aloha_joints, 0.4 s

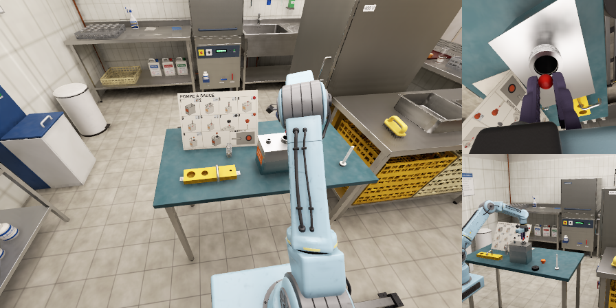R joints 3 46 -23 71 -4 79 53, 658 -162 1069, 0 1 -100, -97 22 0, 16. Torso joints 587. Base. Camera 22 174 1578, 71 -9 -70, -13 -99 0
[0.051, 0.798, -0.410, 1.245, -0.063, 1.372, 0.928, 0.22, 0.587, 0.000, 0.000, 0.000]

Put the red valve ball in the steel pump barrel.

[0.054, 0.802, -0.409, 1.247, -0.057, 1.364, 0.927, 0.00, 0.587, 0.000, 0.000, 0.000]
